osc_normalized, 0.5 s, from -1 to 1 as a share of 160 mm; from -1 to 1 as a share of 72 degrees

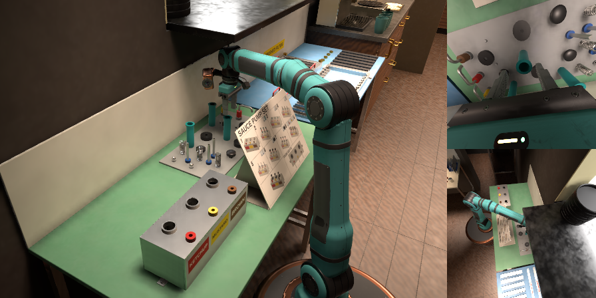R 645 -345 956, -1 0 -100, 0 100 0, 58. Base. Camera -28 892 1666, 41 -73 -54, -86 -51 3

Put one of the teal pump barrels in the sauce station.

[-0.001, 0.008, -0.009, 0.000, 0.000, 0.000, -0.05, 0.000, 0.000, 0.000]
